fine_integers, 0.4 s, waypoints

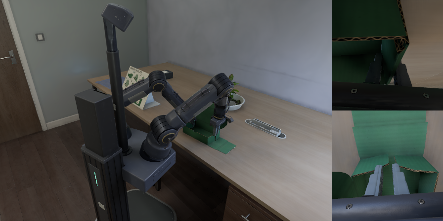R 495 -301 66, 4 6 -100, -99 16 -3, 15. L 551 -93 41, 62 1 -78, 18 97 15, 17. Base. Camera -651 -725 848, 72 52 -46, 58 -81 0
49470,-30076,6621,-19887,23418,372,1508,55122,-9279,4084,2862,24551,1083,1704,0,0,0

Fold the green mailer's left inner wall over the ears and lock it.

49144,-30090,6350,-19938,23548,643,1534,55048,-9473,2249,2744,23787,1373,1516,0,0,0
